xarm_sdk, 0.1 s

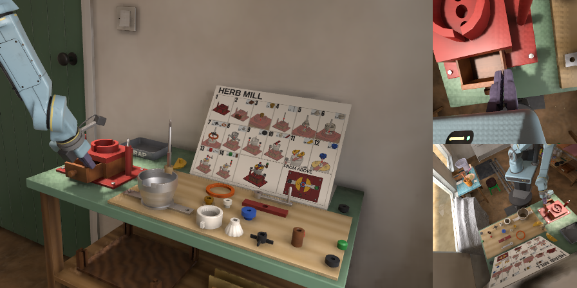R 433 404 63, 40 39 -83, 73 -69 3, 3. Base. Camera 482 -546 429, 29 91 -30, 96 -29 7
arm.set_servo_cartesian([432.7, 404.2, 63.2, 177.9, -34.0, 47.8])
arm.set_gripper_position(36)
base.move(0.0, 0.0, 0.0)

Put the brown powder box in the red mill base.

arm.set_servo_cartesian([439.8, 410.7, 62.7, 178.2, -34.0, 49.1])
arm.set_gripper_position(0)
base.move(-0.1, -0.1, 0.0)
